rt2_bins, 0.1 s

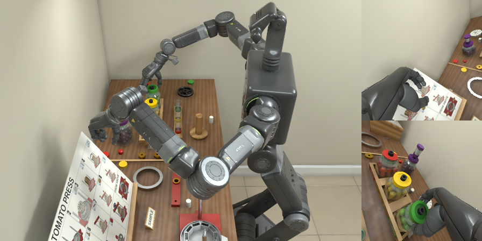R 513 -322 138, 0 0 -100, 76 66 0, 60, tips 15 9 124, 24 84 125, 7 84 125, -10 41 65, -21 39 59. L 499 348 387, 0 0 -100, -94 34 0, 26, tips 14 -26 124, 24 -67 125, 6 -67 125, -10 -40 66, -22 -39 60. Base. Camera 132 1196 1191, 12 -77 -63, -99 -15 0

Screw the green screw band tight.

0 128 127 128 128 128 163 97 128 128 128 128 128 128 128 128 128 128 128 128 128 128 128 128 128 128 128 128 128 185 128 128 128 128 128 128 128 128 128 128 128 128 128 128 128 128 128 128
